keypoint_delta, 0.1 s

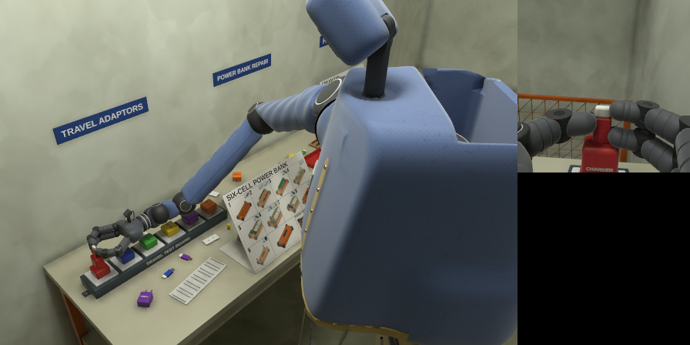R -552 981 1086, -68 0 -73, -73 0 68, 12, tips 0 -19 158, 15 15 159, -15 16 159. Base. Camera 1134, -1 54 84, 100 1 0

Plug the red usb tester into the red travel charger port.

R501501500496500503502500497t500499500i500501500m500501500 B500500500
